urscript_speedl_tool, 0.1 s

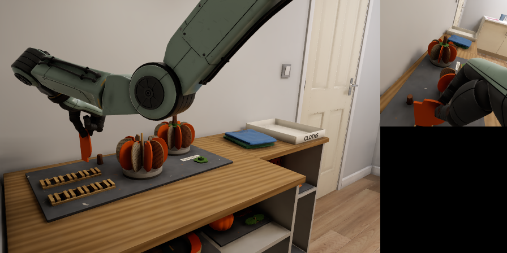R -315 219 788, -20 92 35, 82 -4 57, 0, tips 19 46 149, 22 65 151, 8 53 82, -13 49 73. Base. Camera 386, 1 24 97, 100 -2 0

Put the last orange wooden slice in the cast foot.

speedl(in_tool([0.058, 0.118, -0.091, 0.10, -0.22, -0.76]), a=5)
rq_move(255)
set_thumb([0.000, 0.000, 0.000])
set_index([0.000, 0.000, 0.000])
set_middle([0.000, 0.000, 0.000])
set_ring([0.000, 0.000, 0.000])
set_base([0.000, 0.000, 0.00])
